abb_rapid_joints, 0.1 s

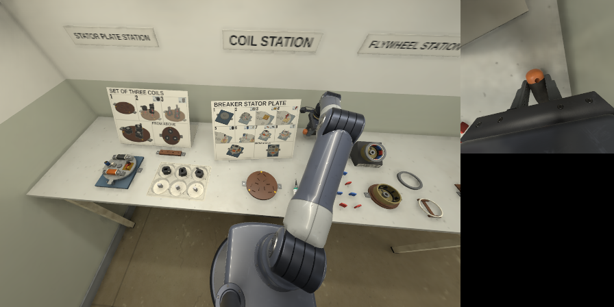R joints 21 69 34 3 71 -112, 696 -226 901, 12 1 -99, 99 1 12, 33. Torso joints 513. Base. Head 6 53. Camera 17 160 1531, 60 6 -80, 10 -100 0
MoveAbsJ [20.6,68.9,33.8,3.2,71.1,-111.8], vmax, fine, tool0;
g_MoveTo 33.0;
Set_torso [512.9];
Set_base [0.0,0.0,0.0];
Set_head [5.6,52.6];

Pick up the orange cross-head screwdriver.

MoveAbsJ [21.1,61.3,43.5,4.3,69.7,-113.8], vmax, fine, tool0;
g_MoveTo 0.0;
Set_head [5.5,52.6];
